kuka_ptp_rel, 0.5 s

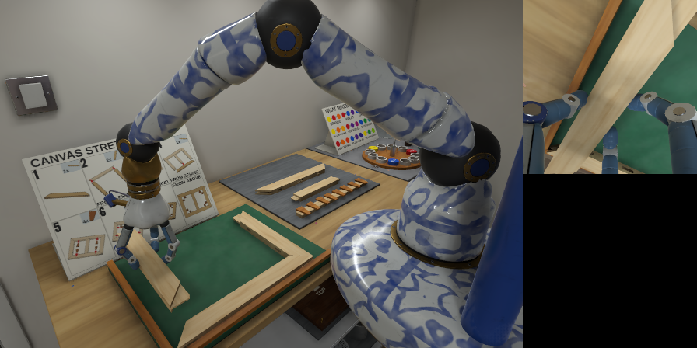R joints -52 50 -16 81 19 49 120, 470 382 892, 1 6 -100, -1 -100 -6, 46, tips 0 -36 147, 25 15 145, -24 14 145. Torso joints 571. Base. Camera -91 556 1325, 69 -59 -42, -66 -75 -2

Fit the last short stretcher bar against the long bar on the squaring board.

PTP_REL {A1 0.39, A2 2.35, A3 0.52, A4 -0.29, A5 0.62, A6 -2.06, A7 -0.25}
GRIP(30.6)
SET_base({forward 0.0, left -0.3, turn_left 0.00})
